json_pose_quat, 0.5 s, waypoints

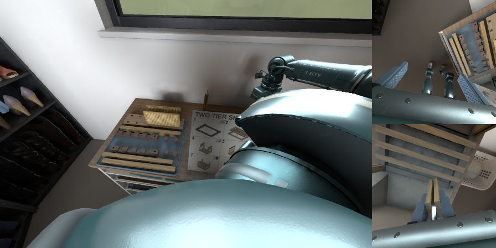R 201 -608 223, 0 1 -100, -35 -94 -1, 24. L 526 169 436, 0 0 -100, 0 -100 0, 110. Base. Head -42 47. Camera 89 -53 612, 51 -46 -73, -67 -74 0
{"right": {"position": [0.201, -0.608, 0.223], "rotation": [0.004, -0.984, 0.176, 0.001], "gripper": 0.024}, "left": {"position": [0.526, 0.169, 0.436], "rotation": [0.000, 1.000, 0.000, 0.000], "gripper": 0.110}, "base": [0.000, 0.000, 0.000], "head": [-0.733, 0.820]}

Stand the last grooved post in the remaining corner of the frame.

{"right": {"position": [0.124, -0.664, 0.172], "rotation": [0.000, -0.909, 0.417, 0.004], "gripper": 0.000}, "head": [-0.729, 0.819]}
